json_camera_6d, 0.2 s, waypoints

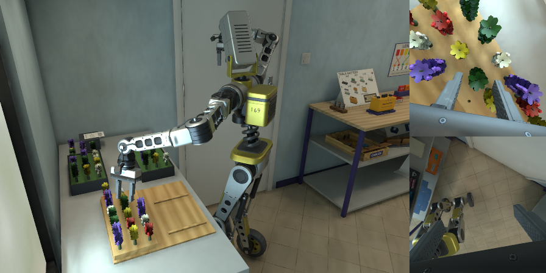R 115 -462 1902, 0 91 41, 45 -37 81, 110. L -315 238 1209, -10 98 18, -93 -15 33, 48. Base. Camera 839, 0 -91 -41
{"right": {"position": [0.115, -0.462, 1.902], "rotation": [-0.893, -0.187, 0.409, 0.450, -0.368, 0.813], "gripper": 0.110}, "left": {"position": [-0.315, 0.238, 1.209], "rotation": [-0.348, 0.133, -0.928, -0.933, -0.150, 0.328], "gripper": 0.048}, "base": [0.000, 0.000, 0.000]}

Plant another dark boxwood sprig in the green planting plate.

{"right": {"position": [0.115, -0.462, 1.902], "rotation": [-0.893, -0.187, 0.409, 0.450, -0.369, 0.813], "gripper": 0.110}, "left": {"position": [-0.317, 0.272, 1.216], "rotation": [-0.341, 0.137, -0.930, -0.936, -0.147, 0.321], "gripper": 0.048}, "base": [0.000, 0.000, 0.000]}
